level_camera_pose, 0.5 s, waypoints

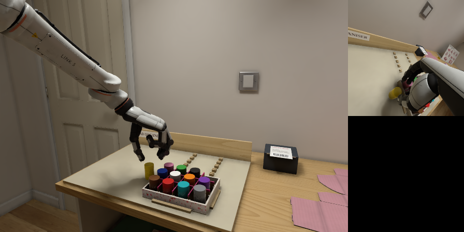R -90 302 713, 2 100 0, 95 -2 33, 46, tips 21 32 176, 34 100 178, 9 100 178, -14 57 94, -31 55 85. Base. Camera 410, -1 22 98, 100 2 0
R478576428502600500595498533046t500500500i500500500m500500500r500500500l500500500 B500500500

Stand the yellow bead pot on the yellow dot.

R475577429500600500594500533046i500500499
